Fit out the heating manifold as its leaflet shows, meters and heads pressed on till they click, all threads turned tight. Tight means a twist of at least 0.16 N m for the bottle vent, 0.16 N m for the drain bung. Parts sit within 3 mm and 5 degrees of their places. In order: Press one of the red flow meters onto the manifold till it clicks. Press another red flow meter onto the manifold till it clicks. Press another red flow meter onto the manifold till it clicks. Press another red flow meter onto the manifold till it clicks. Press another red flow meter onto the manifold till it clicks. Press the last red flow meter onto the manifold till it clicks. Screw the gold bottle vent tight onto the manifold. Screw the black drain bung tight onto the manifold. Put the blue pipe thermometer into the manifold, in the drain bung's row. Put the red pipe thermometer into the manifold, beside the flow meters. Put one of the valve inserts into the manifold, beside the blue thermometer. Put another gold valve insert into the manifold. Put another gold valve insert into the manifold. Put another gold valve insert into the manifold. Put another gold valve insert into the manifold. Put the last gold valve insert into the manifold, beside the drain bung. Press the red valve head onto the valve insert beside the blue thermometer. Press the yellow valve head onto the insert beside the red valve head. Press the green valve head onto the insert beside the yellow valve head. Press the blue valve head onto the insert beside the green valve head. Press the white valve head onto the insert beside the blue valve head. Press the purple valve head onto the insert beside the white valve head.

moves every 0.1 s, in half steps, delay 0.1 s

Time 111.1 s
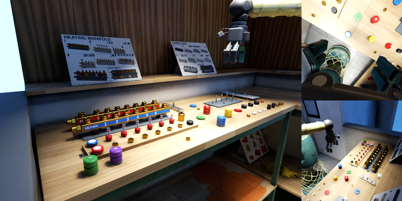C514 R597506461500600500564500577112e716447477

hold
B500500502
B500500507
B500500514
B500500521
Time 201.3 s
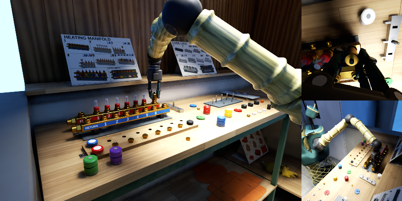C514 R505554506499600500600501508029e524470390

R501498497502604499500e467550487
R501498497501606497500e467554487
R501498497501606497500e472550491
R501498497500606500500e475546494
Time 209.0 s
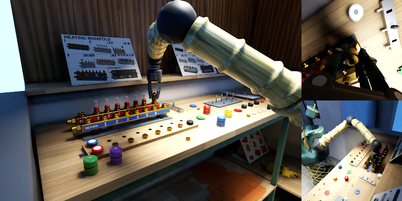C514 R505554507499600500597501474029e519477389

R501498497500604500500e473550493
R501498497500604500500
R501498497500604500500e479544496
R499498498500604500500
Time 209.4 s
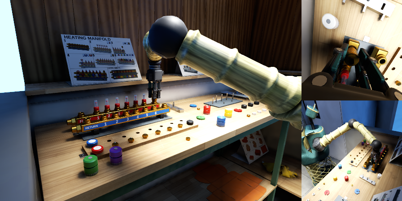C514 R505554506499600500550500414029e514486387

R499498498499604498500e482542497
R499498498500604500500
R499498498502596499500e485536497
R501498497500582500500
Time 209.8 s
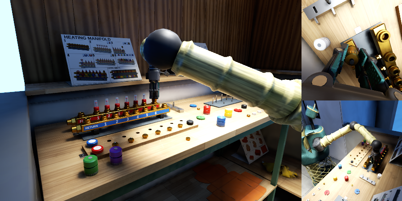C514 R505554506500600500476500403030e510495386

R499498498500566500500e491524501
R501498497500554500500
R499498498500542500500
R499498498500532500500e496514500
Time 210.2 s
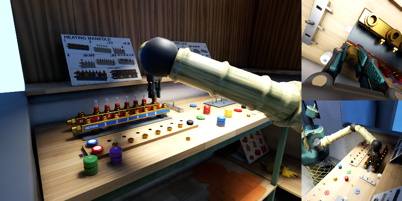C514 R505554506500600500432500427030e508500386

R501498497500522500500
R501500497500512500500
R501500497500506500500
hold
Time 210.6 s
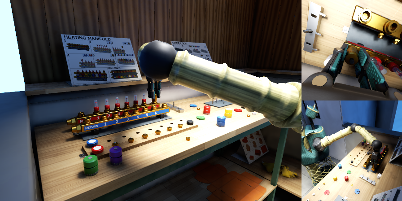C514 R505554506500600500422500438029e507502386

hold
R501500497500502500520
hold
hold
